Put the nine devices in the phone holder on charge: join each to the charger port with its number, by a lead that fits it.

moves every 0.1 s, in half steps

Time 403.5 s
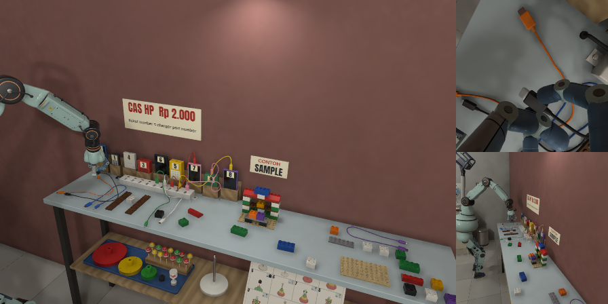C524 R344687611490597522596515477025t500528599i515506631m485506631e295573558

R547484493507462465500
R547486493507464465500
R545488494505464466500
R544490493504464465500
R544492493504464465500
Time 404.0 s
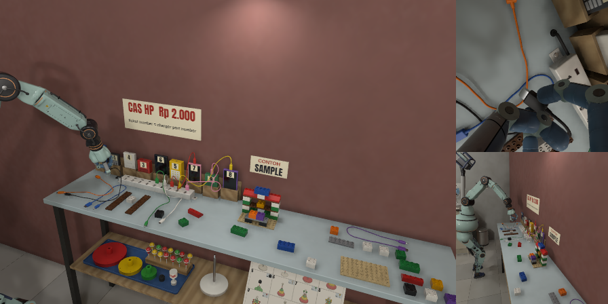C524 R358684610512595528598484512025t500528599i515506631m485506631e293570555

R544494493505464466500
R546494496507464465500
R545496494507464465500
R543496494505466469500
R539496496504470472500
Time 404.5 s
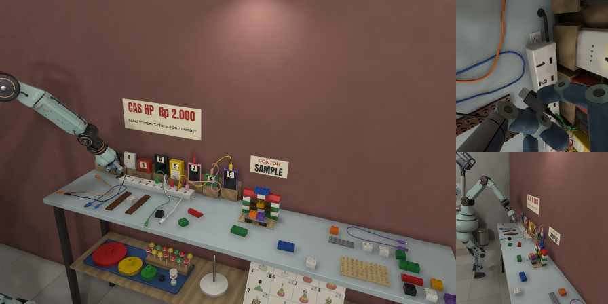C524 R370682609528587540580456540025t500528599i515506631m485506631e295569552

R536498496506472474500
R535498497504472475500
R539496496503472473500
R540496498504472472500
R548500498506468471500
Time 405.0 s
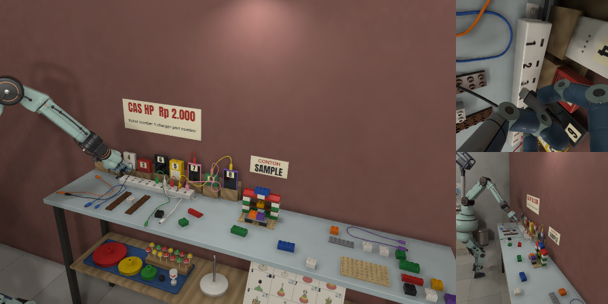C524 R380682608536578552555438556025t500528599i515506631m485506631e300572550

R555500497507466468500
R562498497507464465500
R568500498507464465500
R570504498505466469500
R566506499503472473500
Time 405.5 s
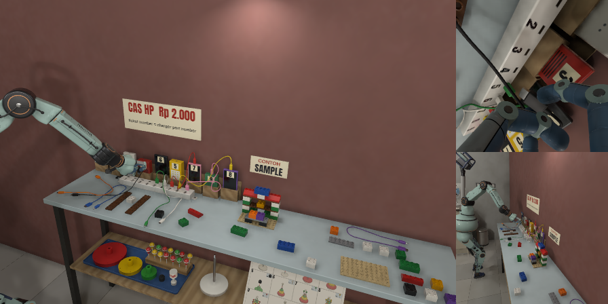C524 R398682608537564567515424564025t500528599i515506631m485506631e312582546

R553508501503484483500
R540508503
R522504504
hold
hold
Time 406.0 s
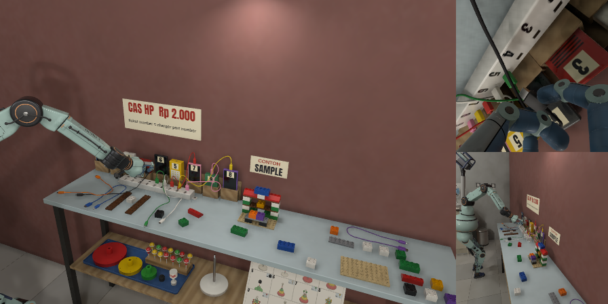C524 R405683609537562570509423563025t500528599i515506631m485506631e318590545

hold
hold
R499512513504500499500
R502522526509500499500
R502530533512500499500
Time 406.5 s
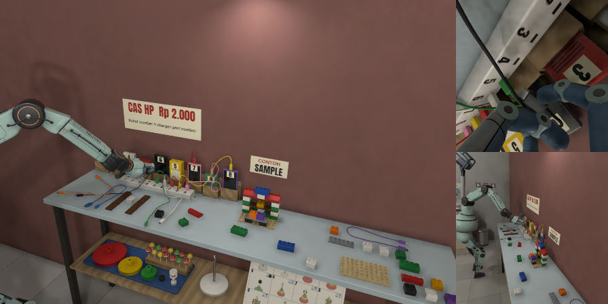C524 R405686612537558572509421560025t500528599i515506631m485506631e318592546

R501532532513498498500
R500532524512498496500
R501528514509500499500
R500516507504500499500
hold
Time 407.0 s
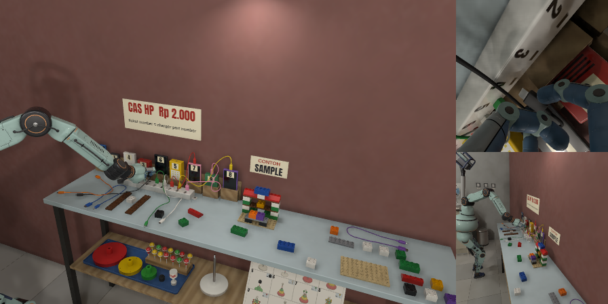C524 R405693617537552577507416554025t500528599i515506631m485506631e321600548

hold
hold
hold
hold
hold
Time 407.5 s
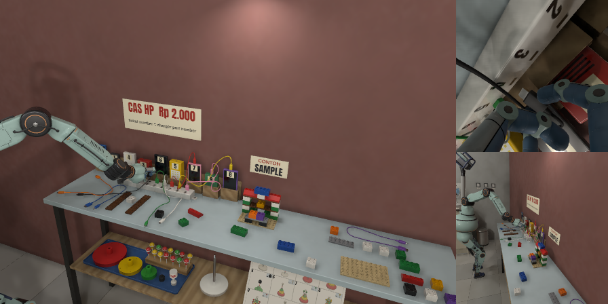C524 R405693617537552577507416554025t500528599i515506631m485506631e321601548

hold
R502506499508498497500
R502512496514496495500
R504516495510498497500
R503514498
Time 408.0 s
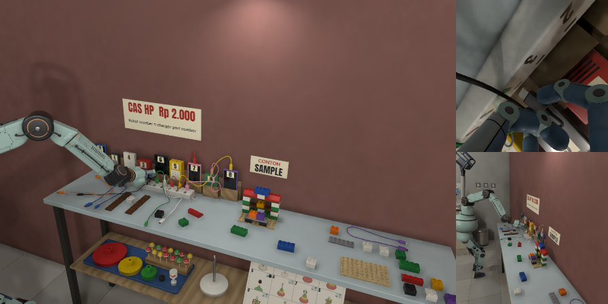C524 R406695617537546580505413548025t500528599i515506631m485506631e323604547

R500512500502500499500
R500510500
R500508500
hold
hold
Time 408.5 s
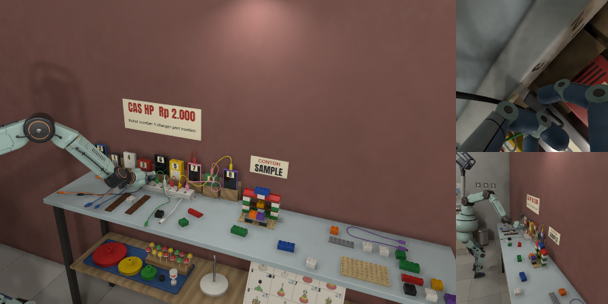C524 R406697617537546581504412548025t500528599i515506631m485507631e324606548

hold
hold
hold
hold
hold
hold
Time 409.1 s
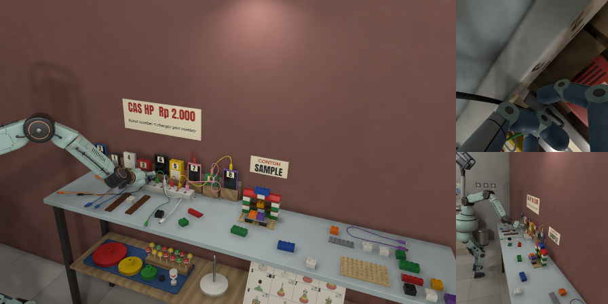C524 R406697617537546581504412548025t500528599i515506631m485507631e324606548

hold
hold
hold
hold
hold
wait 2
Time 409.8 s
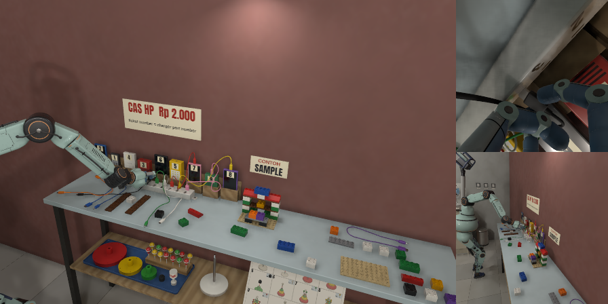C524 R406697617537546581504412548024t500528599i515506631m485507631e324606548

hold
hold
hold
hold
hold
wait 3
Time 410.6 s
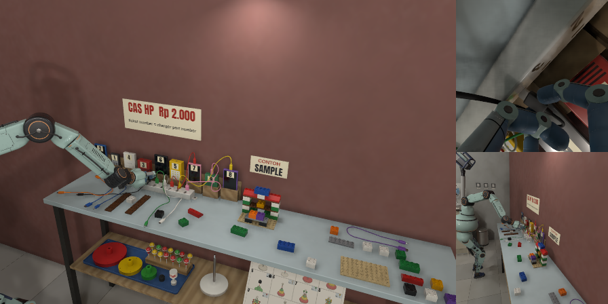C524 R406697617537546581504412548024t500528599i515506631m486507630e324606548

hold
hold
hold
hold
hold
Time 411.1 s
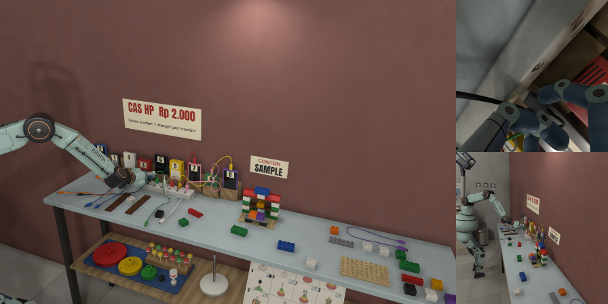C524 R406697617537546581504412548024t500528599i515506631m486507630e324606548

hold
hold
hold
hold
hold
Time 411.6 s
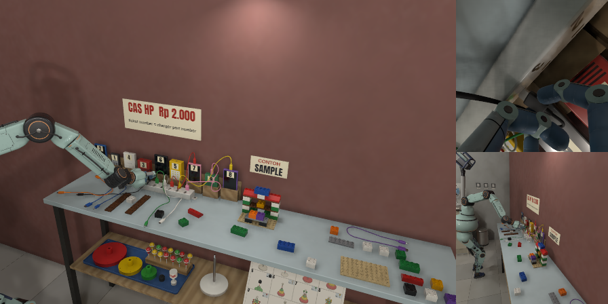C524 R406697617537546581504412548024t500528599i515506631m486507630e324606548

hold
hold
hold
hold
R498502501
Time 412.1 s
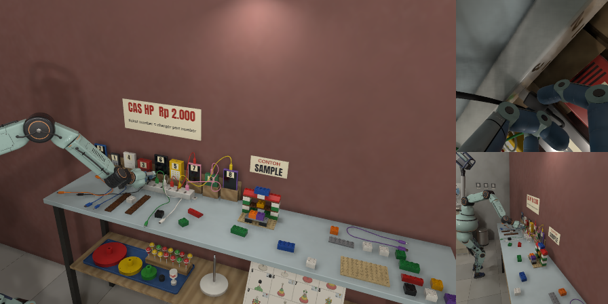C524 R406697617537546581504412548024t500528599i515507631m486507630e324606548

R497506502
hold
R499506498498500501500
R500506497489500505500
R499504498481500508500
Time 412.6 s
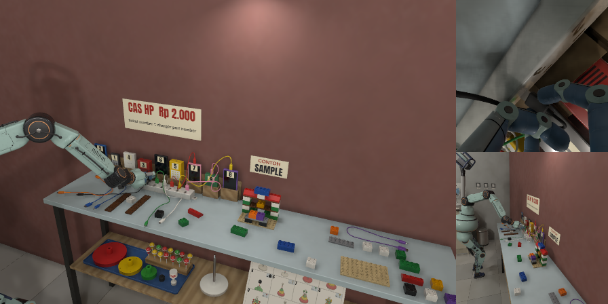C524 R405698617537549579505414551024t500528599i515507631m486508630e324606548

R499502498477500509500
R499500498475500510500
R499500498475500510500
R499500498477500509500
R500500497484500505500
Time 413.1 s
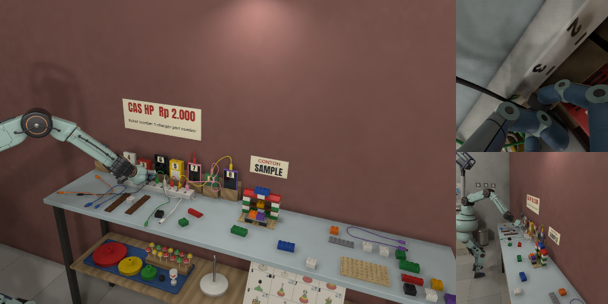C524 R405698616531568567512427568025t500528599i515507631m486509630e321602550

hold
R500500500500500500500
hold
hold
R500500500497500502500t500490513i497501501m501499502
